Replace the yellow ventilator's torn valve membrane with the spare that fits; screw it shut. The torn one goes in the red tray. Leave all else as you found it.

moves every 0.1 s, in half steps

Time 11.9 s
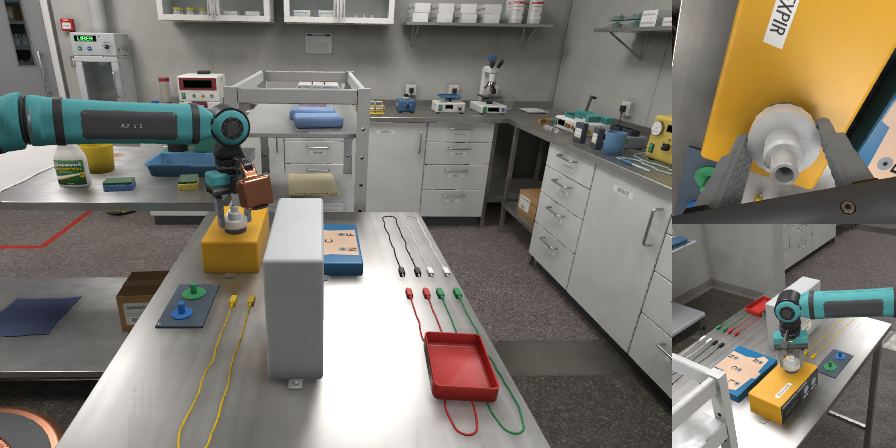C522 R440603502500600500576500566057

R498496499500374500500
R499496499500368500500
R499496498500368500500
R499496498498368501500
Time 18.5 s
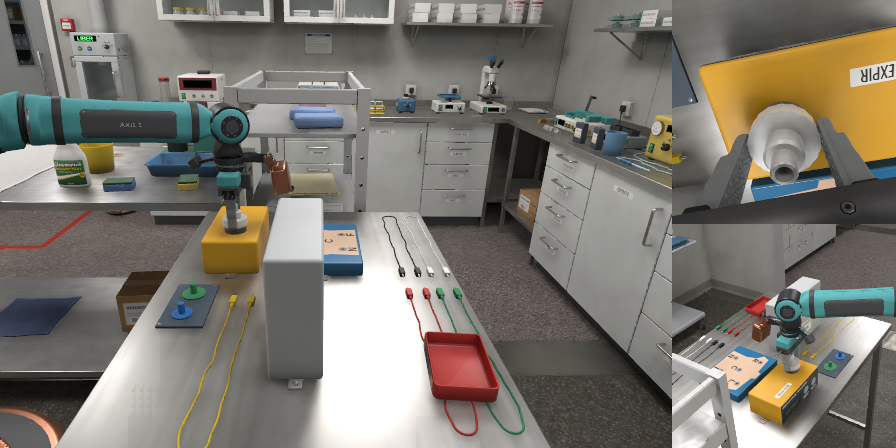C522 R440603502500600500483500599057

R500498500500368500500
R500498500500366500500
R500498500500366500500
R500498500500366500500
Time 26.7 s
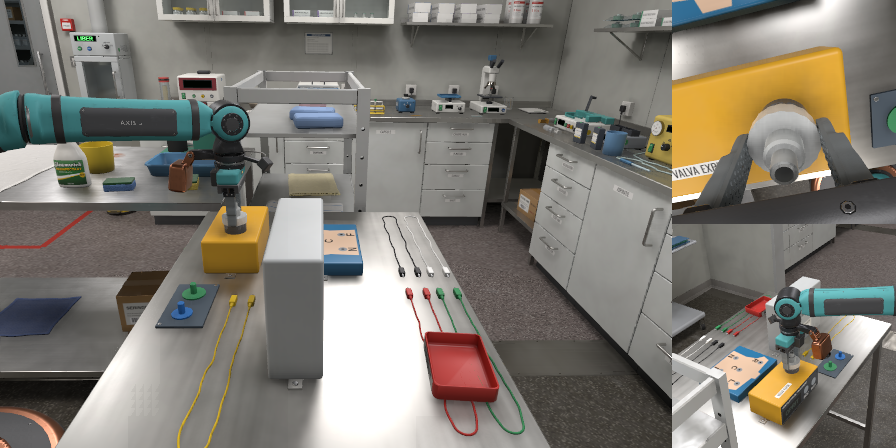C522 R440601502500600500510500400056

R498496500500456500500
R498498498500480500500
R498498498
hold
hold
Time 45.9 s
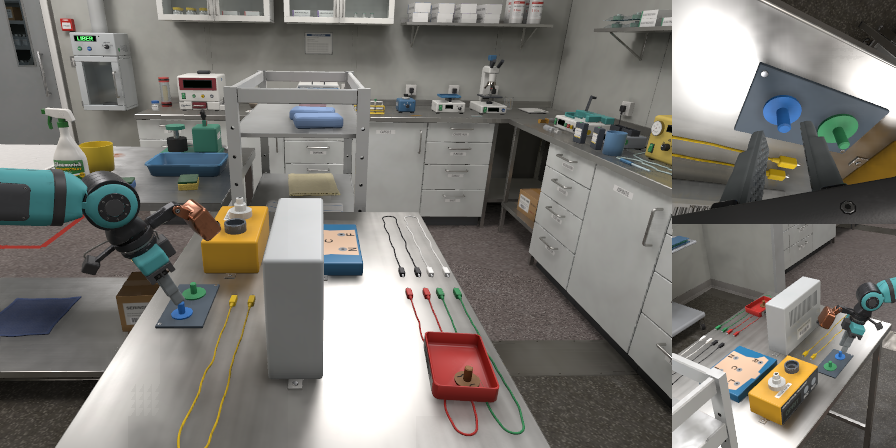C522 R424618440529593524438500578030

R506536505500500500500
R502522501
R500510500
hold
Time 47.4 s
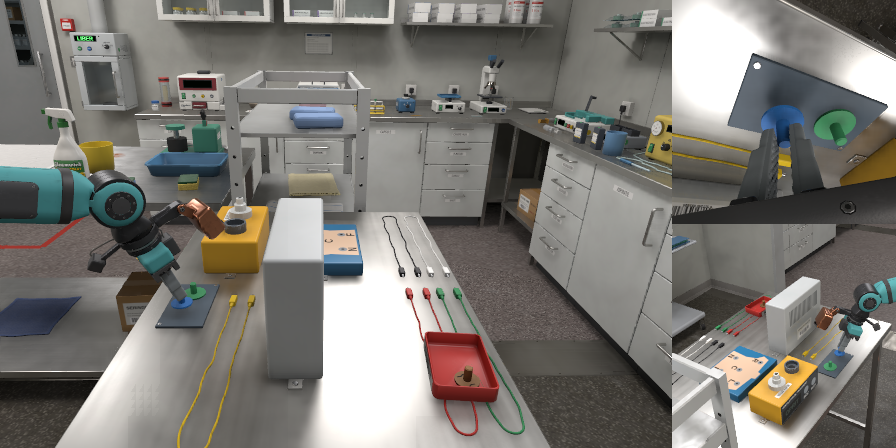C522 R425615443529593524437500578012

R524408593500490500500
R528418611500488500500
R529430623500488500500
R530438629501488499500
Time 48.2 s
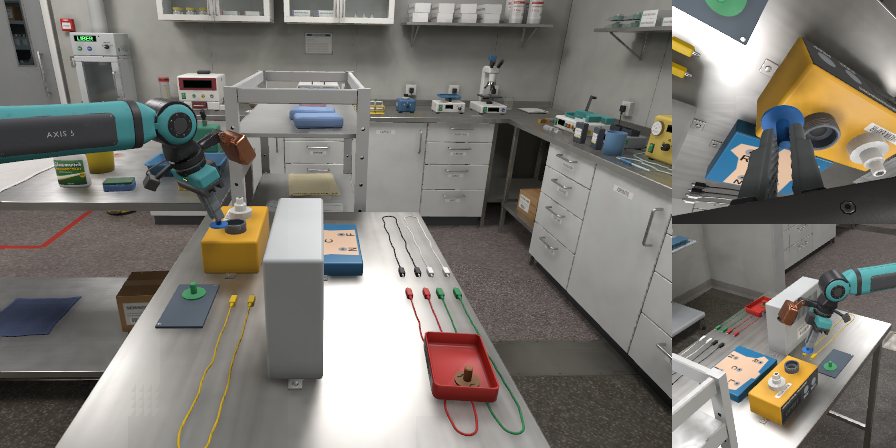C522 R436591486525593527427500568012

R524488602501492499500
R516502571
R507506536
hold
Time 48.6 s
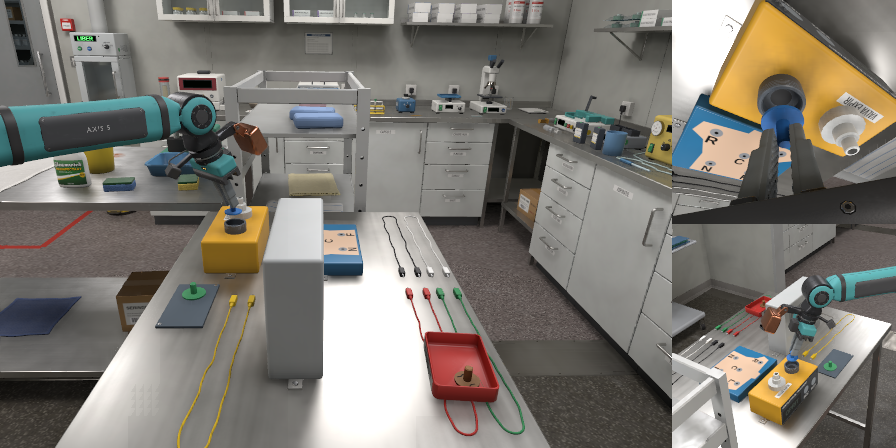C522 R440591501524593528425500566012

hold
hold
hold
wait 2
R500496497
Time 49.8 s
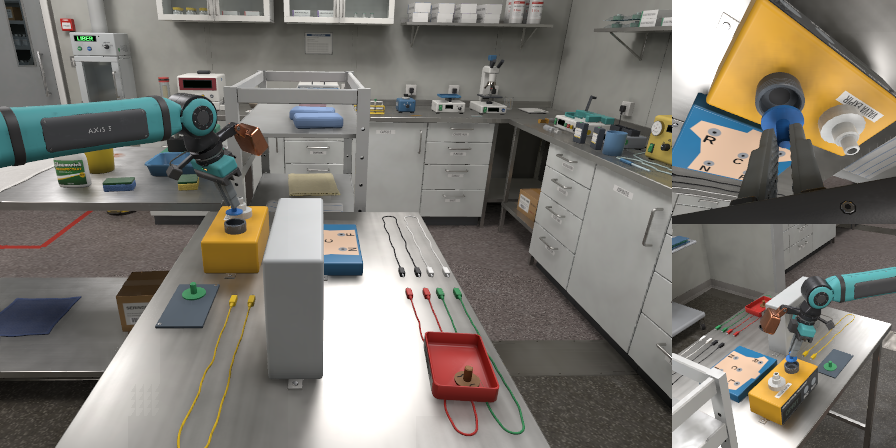C522 R440591501525593528425500566012

R497528497
R497534497
R497534497
R497526497
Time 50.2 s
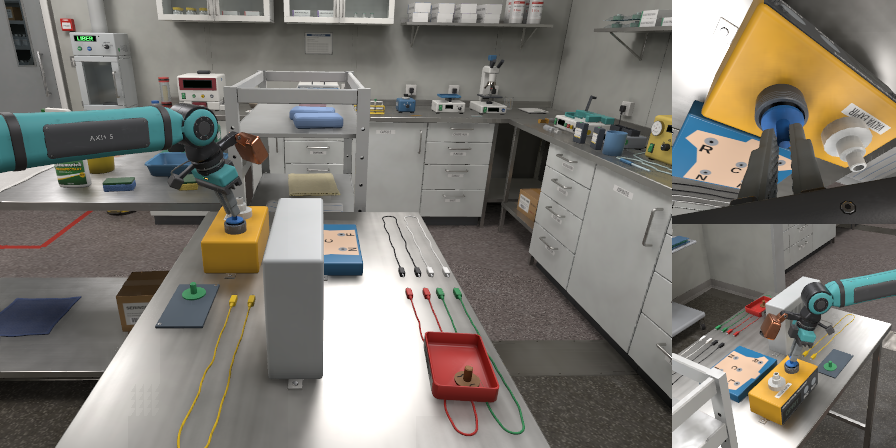C522 R440597501524593528424500565012

R499524498
R497518497
hold
hold
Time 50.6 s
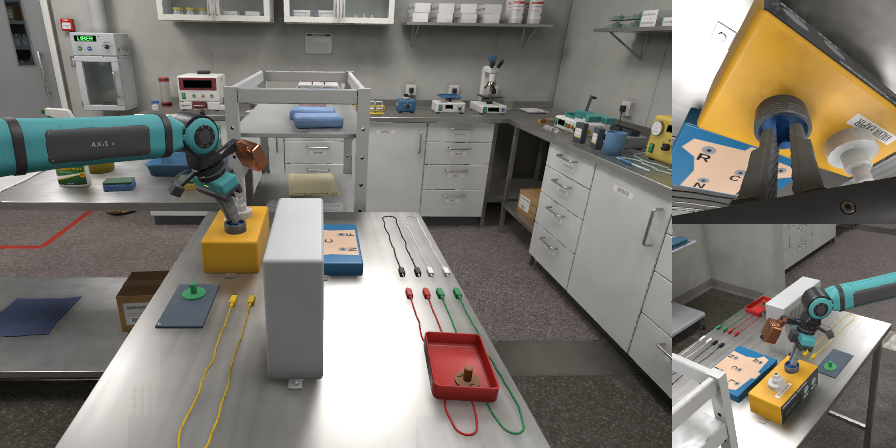C522 R440601501524593528424500565012

hold
R499498498500500500514
hold
hold
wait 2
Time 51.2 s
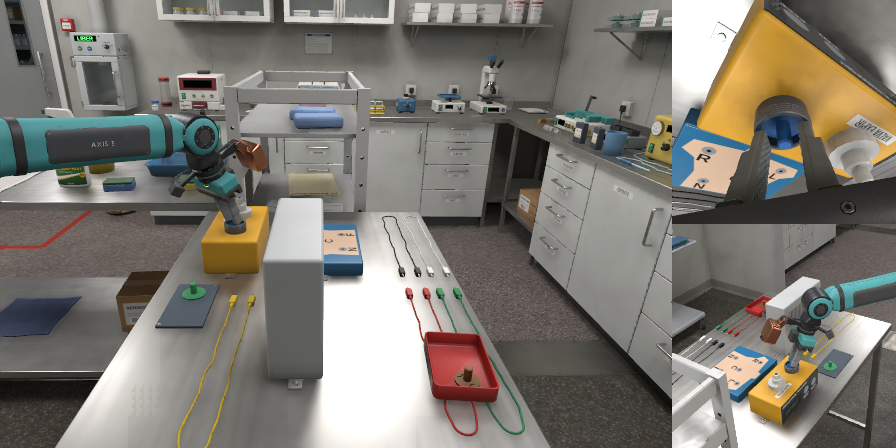C522 R440601501524593528424500565026

hold
R497492497500500500540
R497478497497494500540
R499464498493484498534
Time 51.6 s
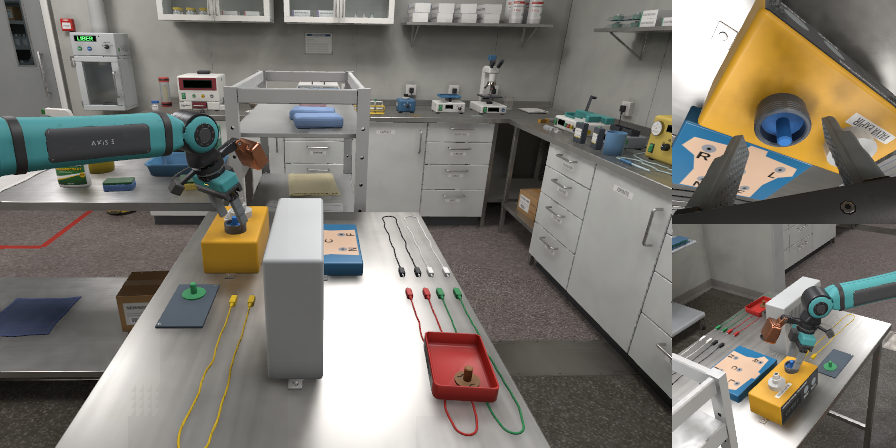C522 R440599501524593528423501564076

R498456501485458494500
R498456504476432491500
R497462509469412489500
R495468518468402489500
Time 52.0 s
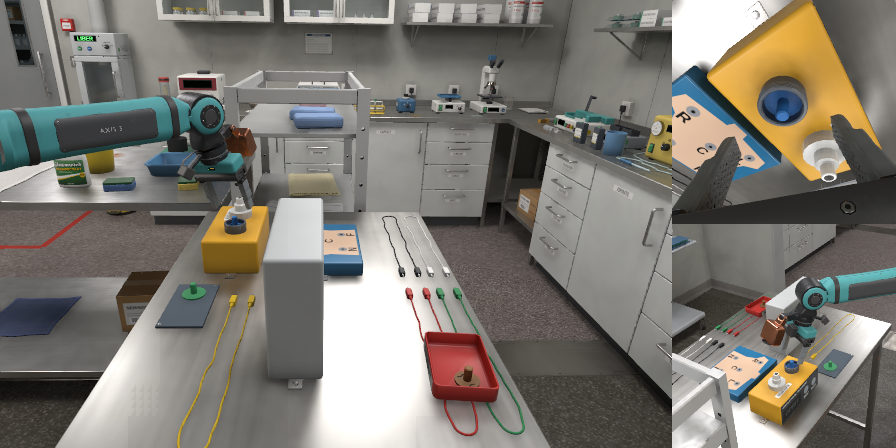C522 R440592503518596522404513525081

R496478527469398489500
R497486531470396490500
R495492536474396494500
R497496540476394496500
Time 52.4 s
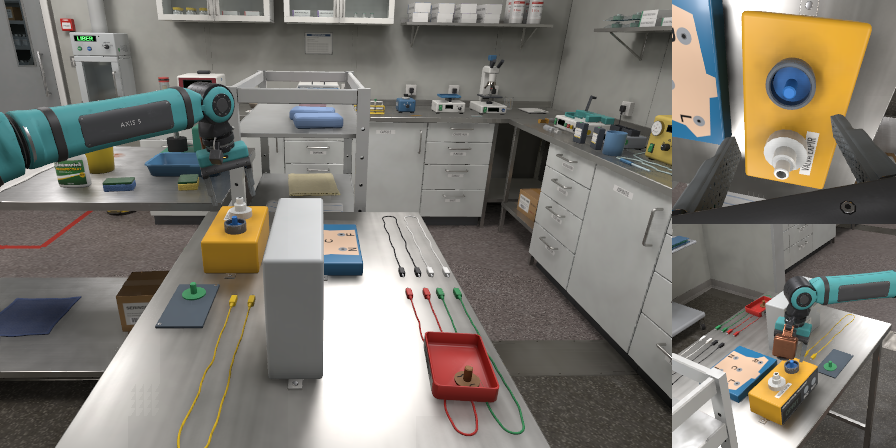C522 R439590509512598514411517458081

R497498542478394496500
R496500542479394497500
R496500541482392500500
R496502542481392503500
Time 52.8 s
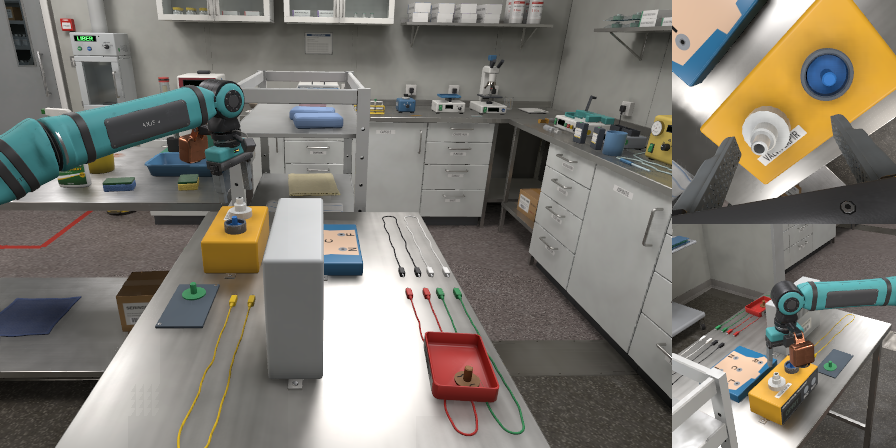C522 R439591517506600508458509410081

R497502543484394505500
R496502542487402505500
R498502533491420504500
R499500522492442502500
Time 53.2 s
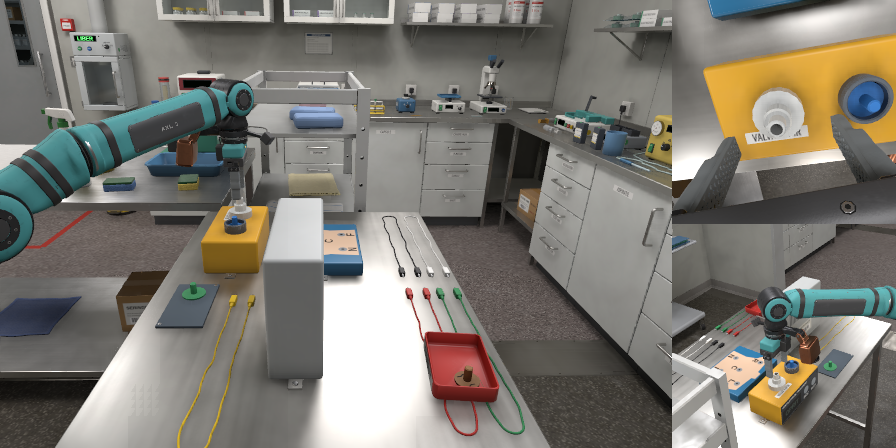C522 R439592524501600501514501401081

R497498510496468502500
hold
hold
hold
hold
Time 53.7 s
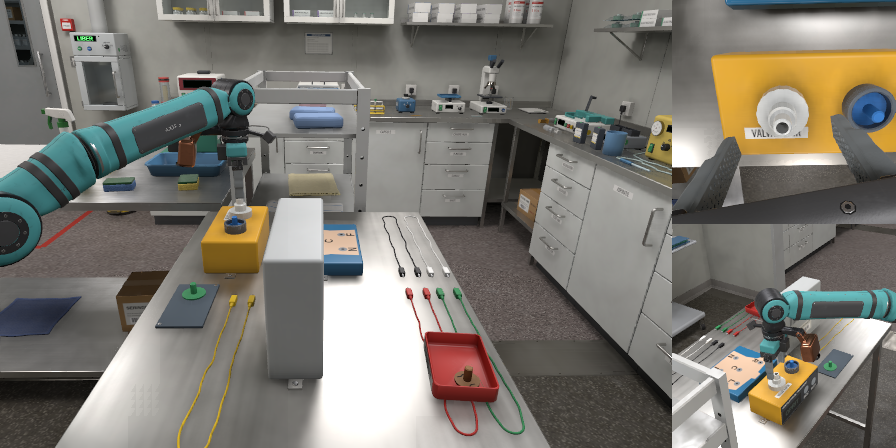C522 R439592525500600500523500403081

R500516500500500500497
R500534500
R500554500
R499560498
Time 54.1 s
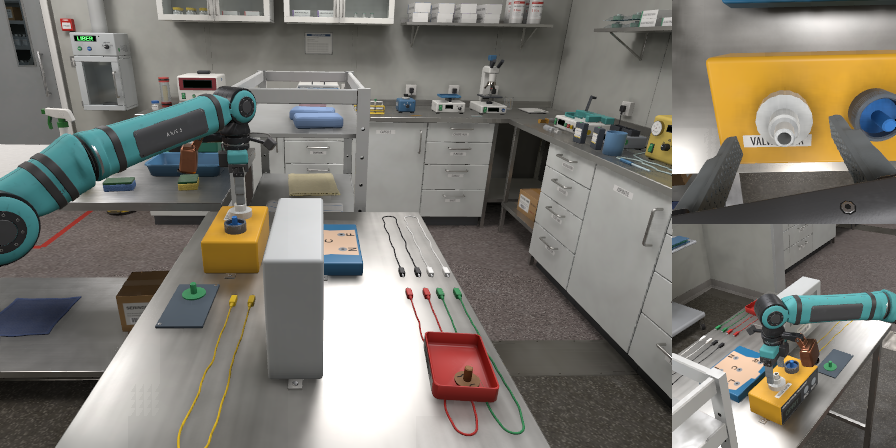C522 R439597526500600500523500403078

R499554498
R499544498
R498528500
hold
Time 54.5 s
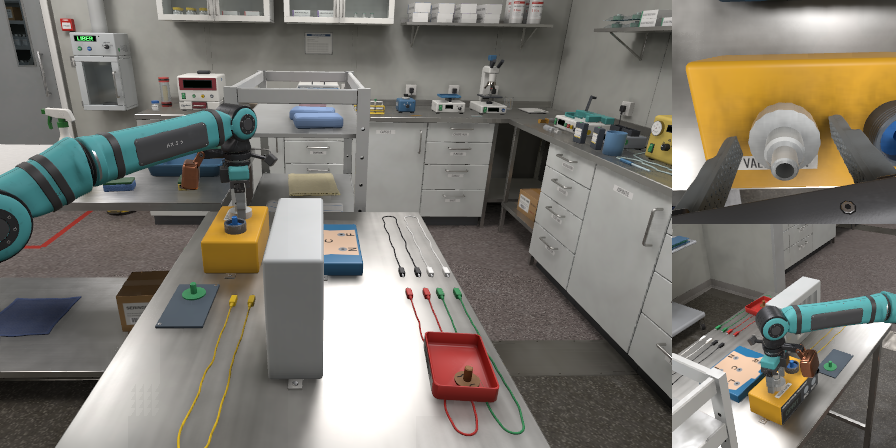C522 R439606526500600500523500403078

R499502498
hold
R499496498500500500470
R499496498
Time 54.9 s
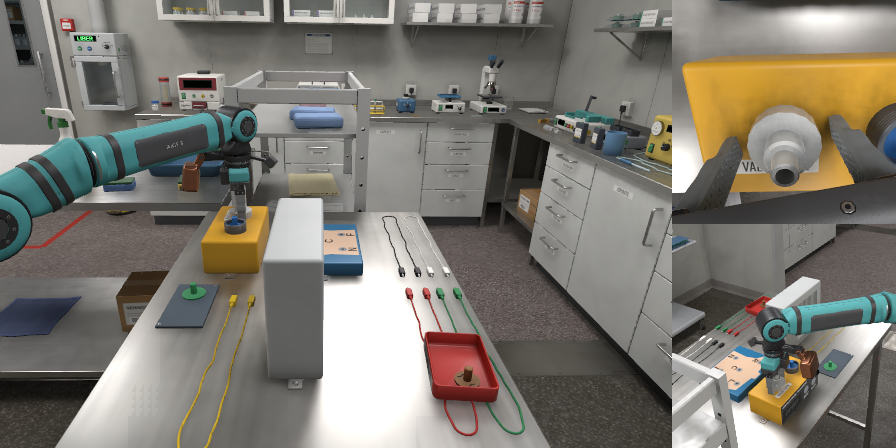C522 R439607526500600500523500403072

hold
hold
hold
hold
R499474498
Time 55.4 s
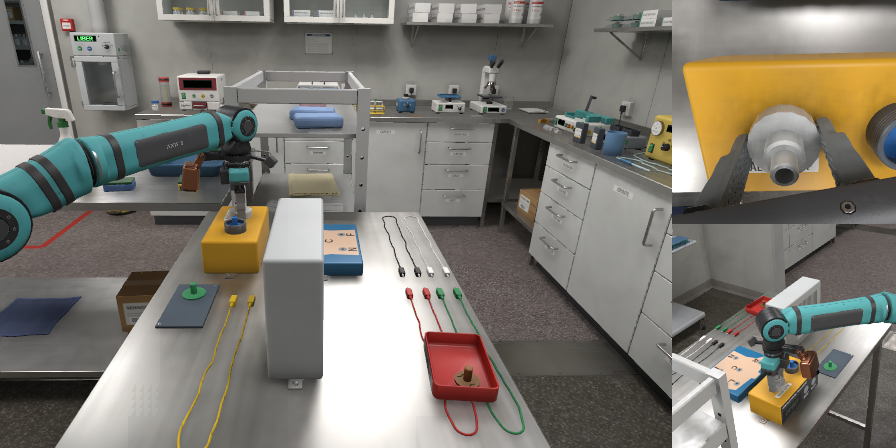C522 R439607526500600500523500403057

R498450493500498498500
R498426473500488498500
R501420445500476498500
R504438406500458500500
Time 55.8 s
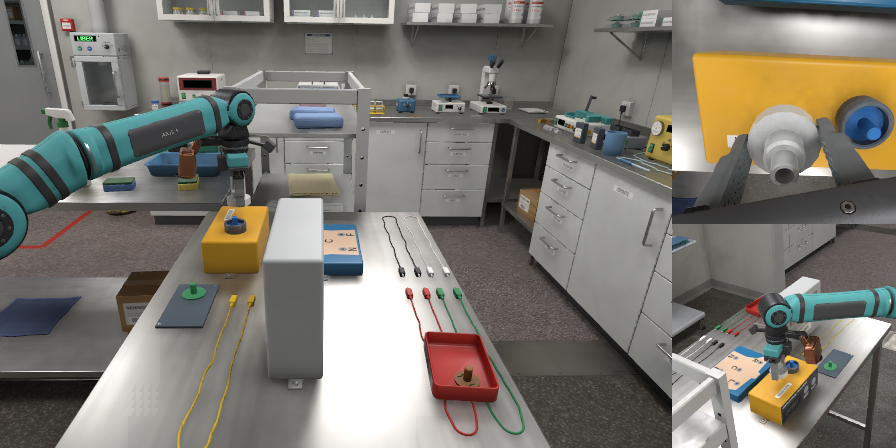C522 R440595520500600500533500406057

R505468384500448500500
R504502392500452500500
R502524420498466499500
R501536456498480499500
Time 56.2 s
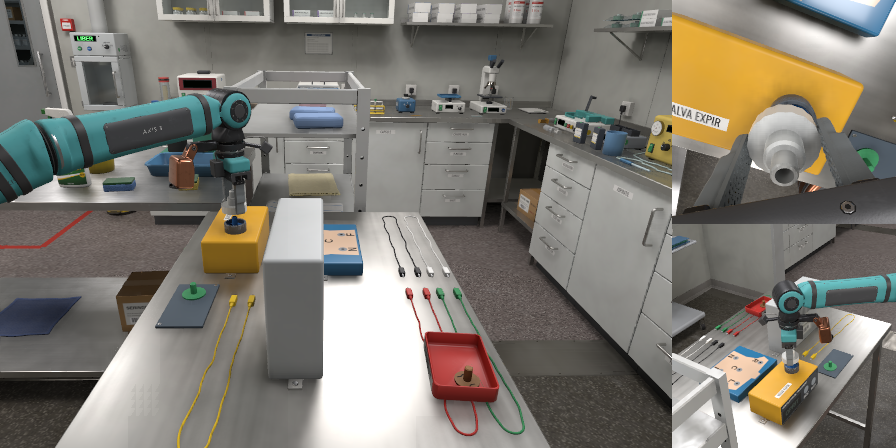C522 R440596503500600500557500418057

R501538481
R500530493
R500522497
R498514499
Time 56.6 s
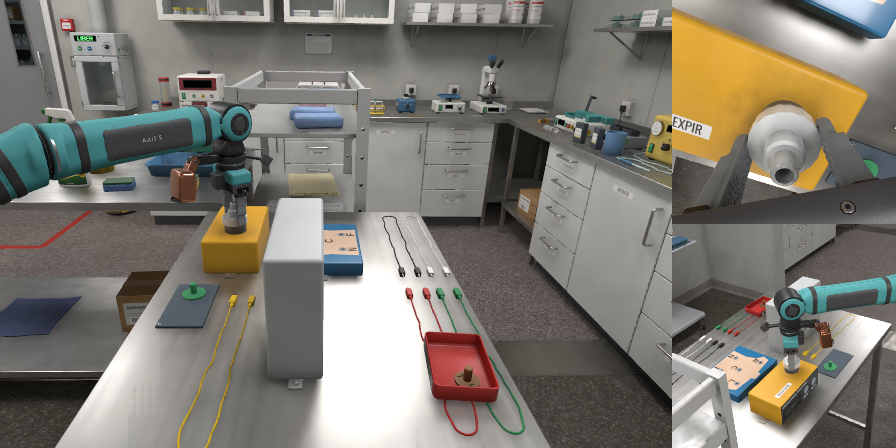C522 R441602502501600500559500419057

hold
hold
R498502496500524500500
R498502496500550500500
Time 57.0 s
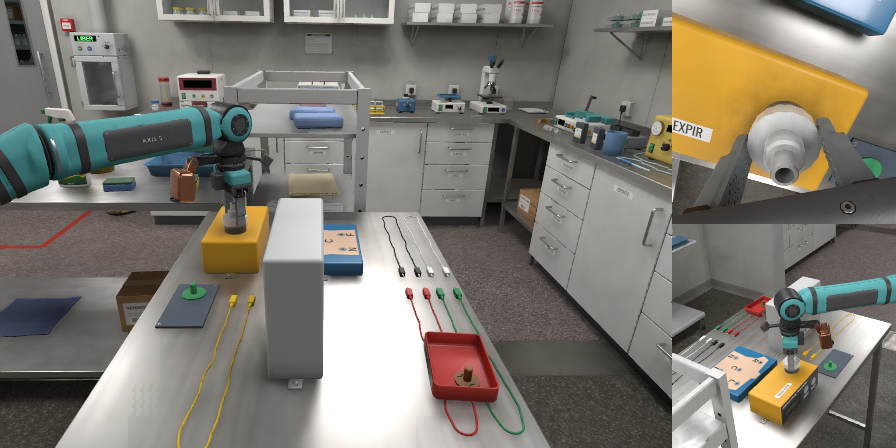C522 R441602502501600500553500415057

R498502496500586500500
R497502496500612500500
R499502497500628500500
R498502498502632500500
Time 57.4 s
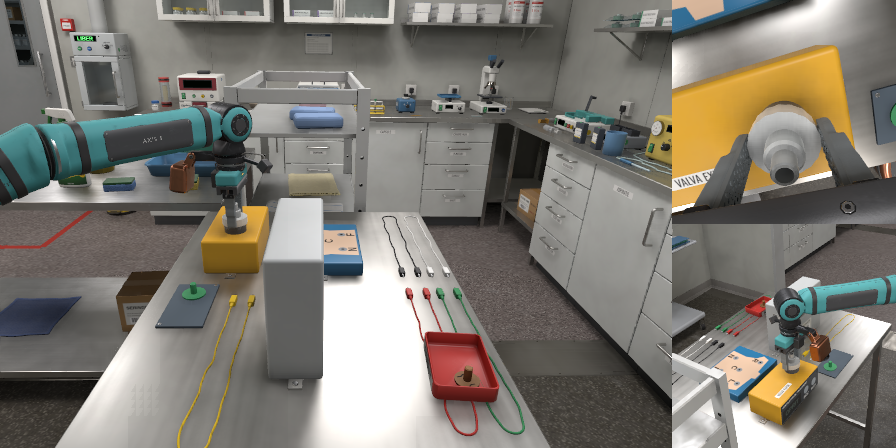C522 R441602502500600499487500401057

R498502498502634500500
R498502499502634500500
R497502499502634499500
R499502498502632499500
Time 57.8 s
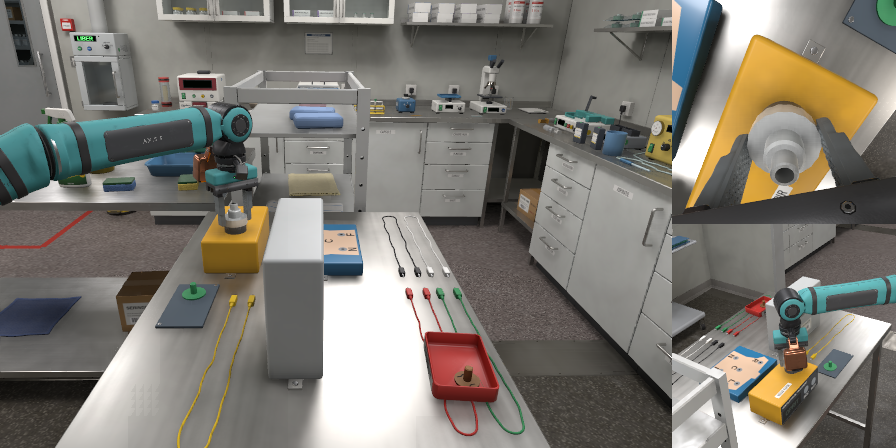C522 R441602501500600499418500443057

R498502499501632498500
R500502500501634498500
R500502500501634498500
R500502500500634498500
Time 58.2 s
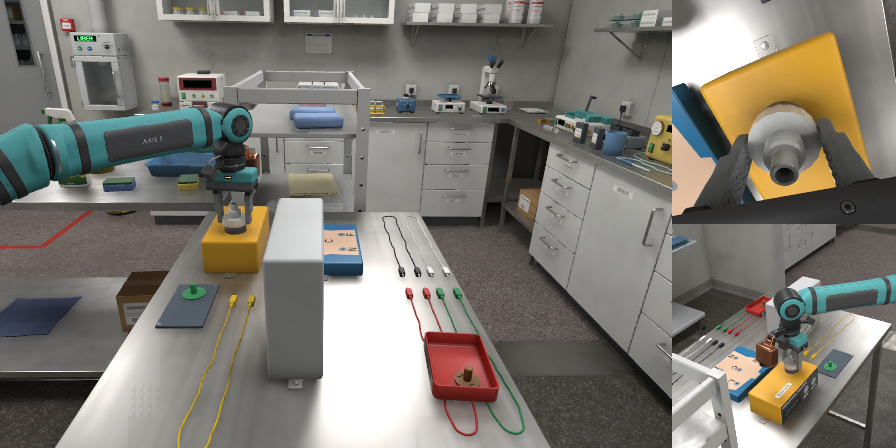C522 R440602501499600500402500522057

R500502500502634498500
R500502500501634497500
R500502500501634497500
R501502499500632497500
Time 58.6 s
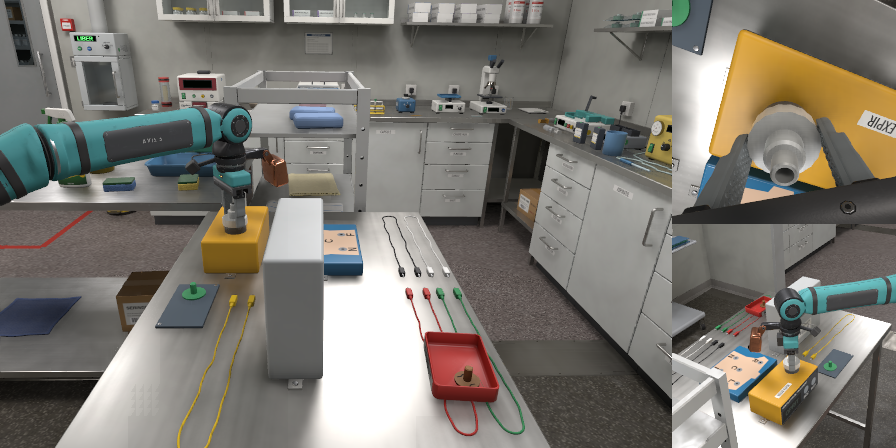C522 R440602501499600500451500587057

R501502498500632497500
R503502499499634497500
R502502498498634498500
R502502498500634498500
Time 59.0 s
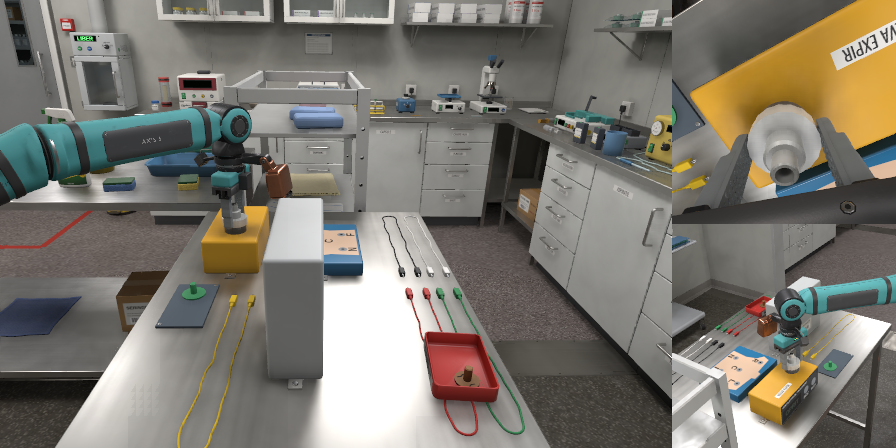C522 R440603502500600500531500595057

R502502498500634498500
R501500497500634500500
R500500497500634500500
R501500496500634500500
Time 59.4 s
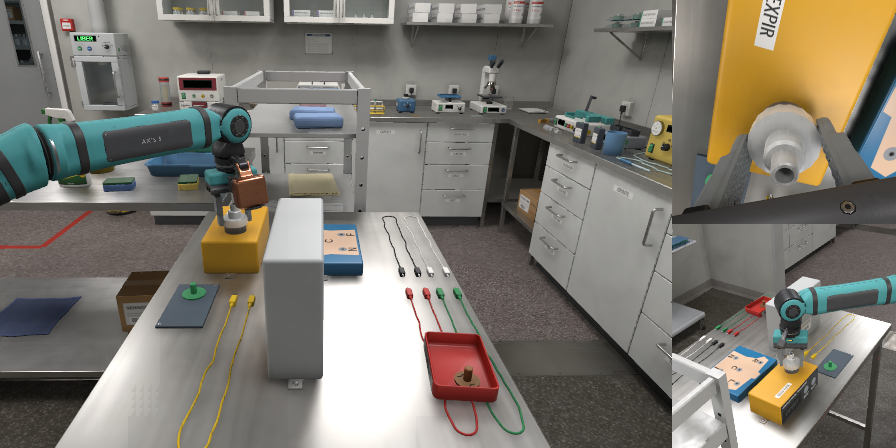C522 R440603502500600500591500541057

R500500496500634500500
R501500496500630500500
R500498496500610500500
R500498496500584500500
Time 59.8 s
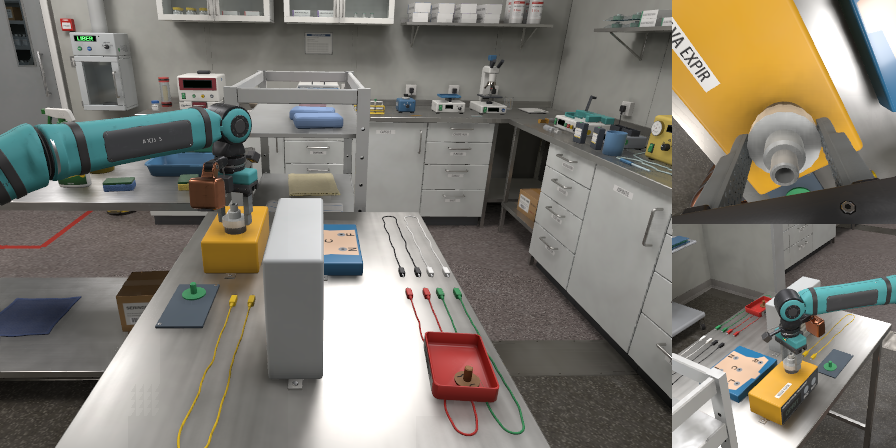C522 R440603502500600500594500467057

R499498496500550500500
R498498496500522500510
hold
hold
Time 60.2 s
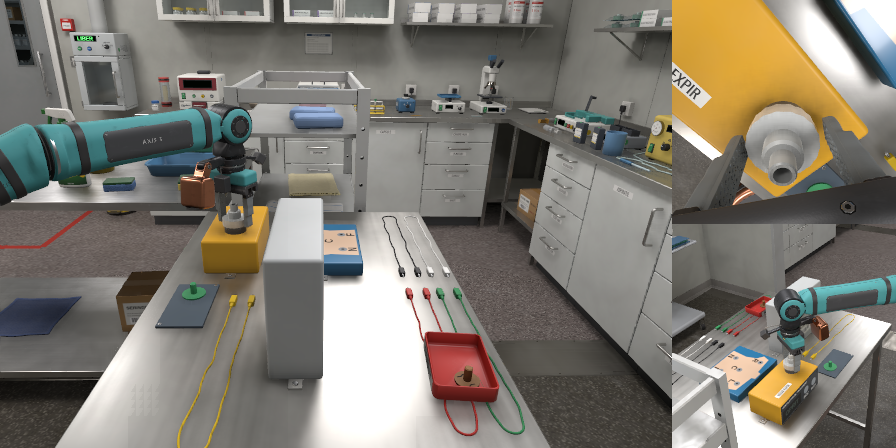C522 R441603501500600500588500453067

hold
R499496498500498500500
R499496498500478500500
R499496498500452500500
R499498498500416500500
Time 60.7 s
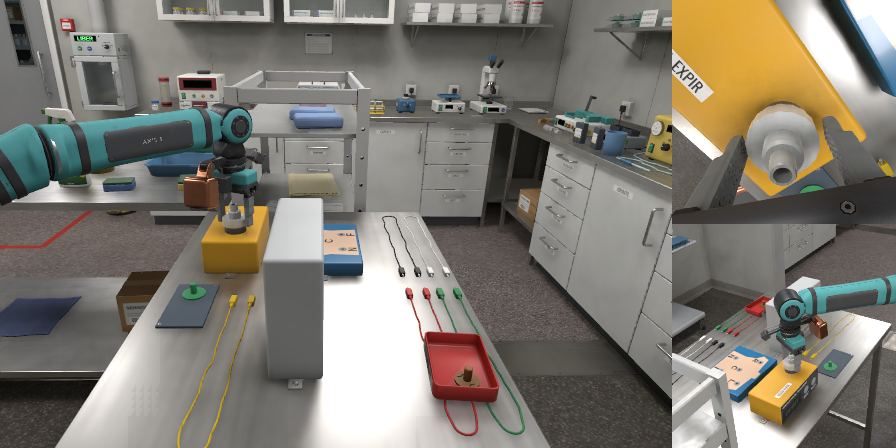C522 R441603502500600500594500465067

R497498499500390500500
R497496497500374500500
R498496496500368500500
R498496498500368500500
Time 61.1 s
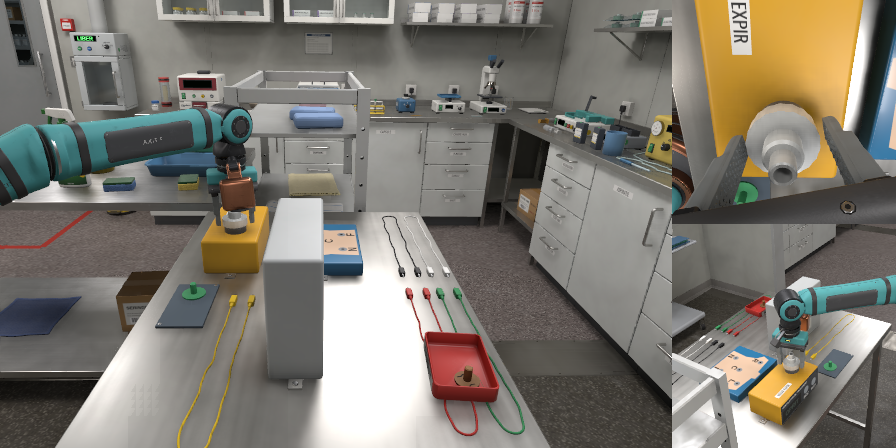C522 R441603502500600500593500537067

R499496497500368500500
R498496499501368498500
R497496497501368499500
R496496498502368499500
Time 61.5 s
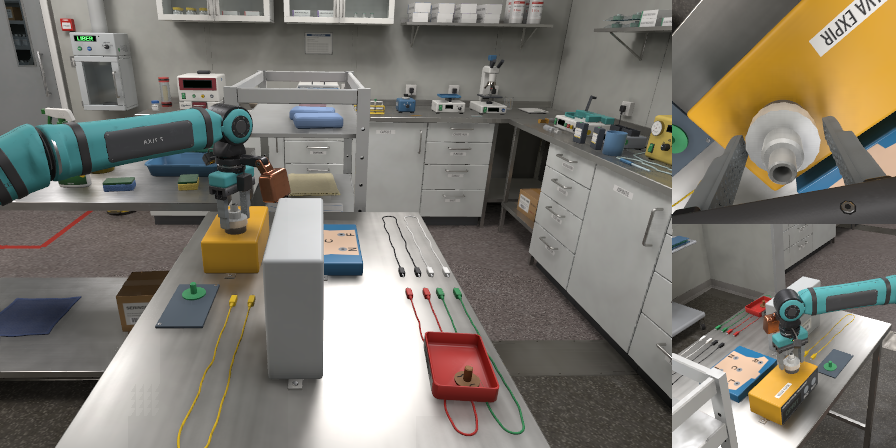C522 R441603502500600500535500594067

R497498497500368500500
R498498498500368500500
R498496498500368500500
R499496498500368500500
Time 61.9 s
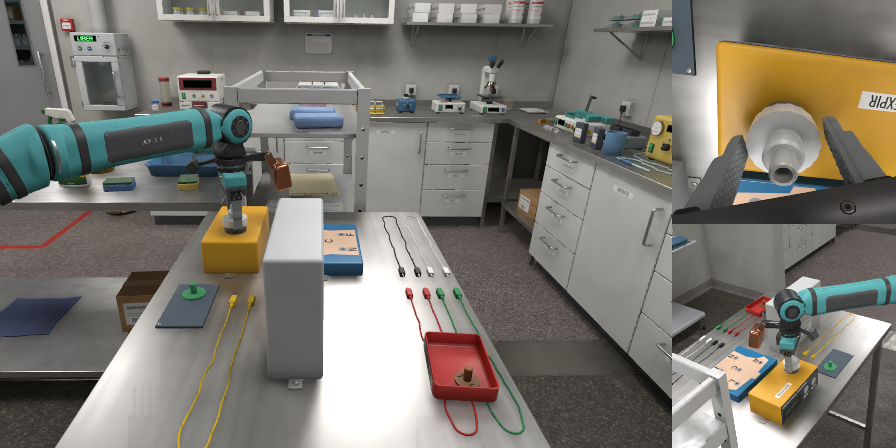C522 R440603502500600500454500589067

R499496497500368500500
R500496497500368500500
R500496497500368500500
R498496496500368500500
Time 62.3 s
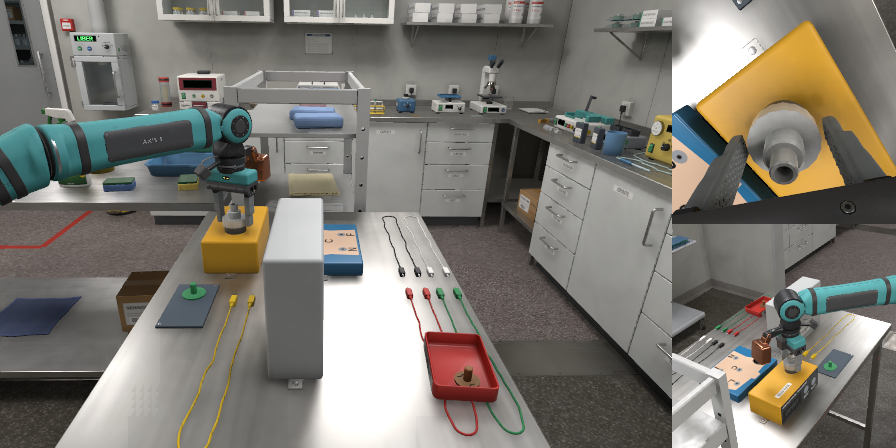C522 R441603502500600499403501525067

R497498497500368500500
R498498498500368502500
R498498498500372502500
R499496497500392500500
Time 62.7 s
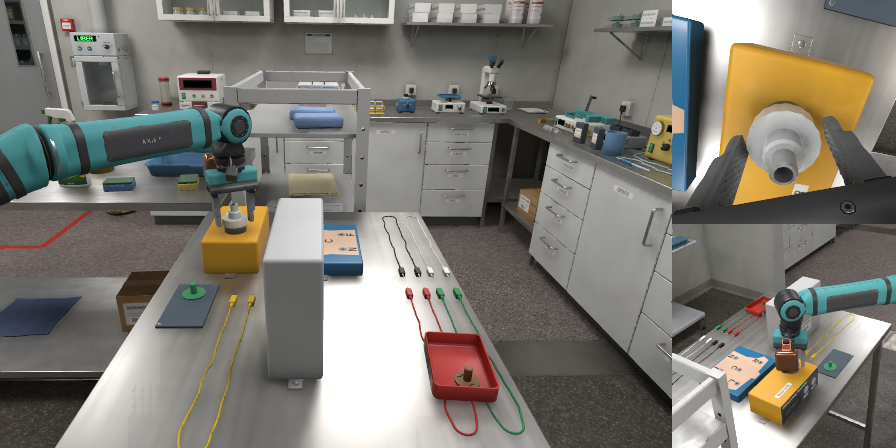C522 R440603502500600500416500445067

R498496496500418500500
R497496497500452500500
R499498498
hold
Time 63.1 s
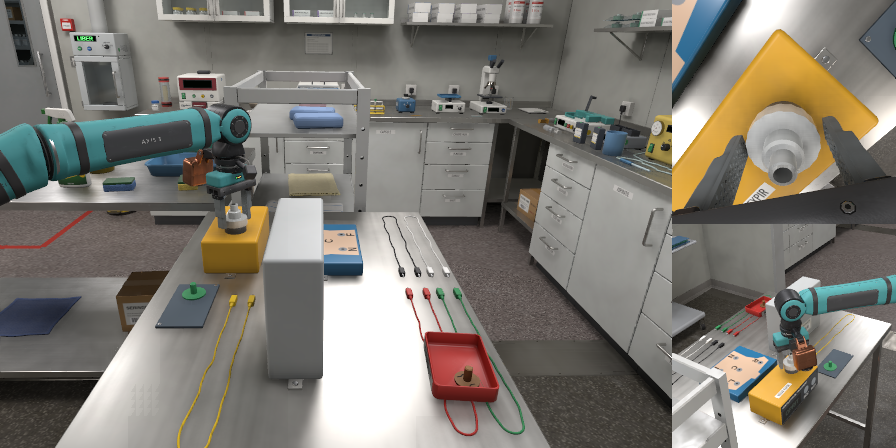C522 R440603502501600500443500418067

R499496498500500500480
hold
hold
hold
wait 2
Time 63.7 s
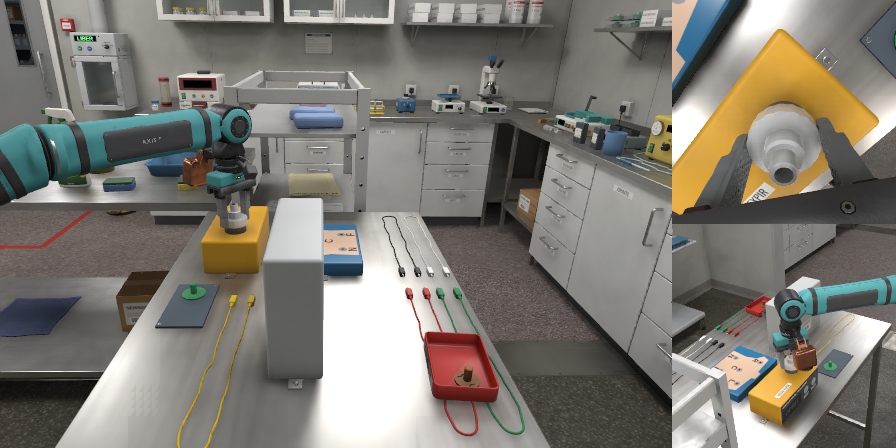C522 R440603502500600500443500418056

R498496497500524500500
R498496497500550500500
R498496497500586500500
R497496497500610500500
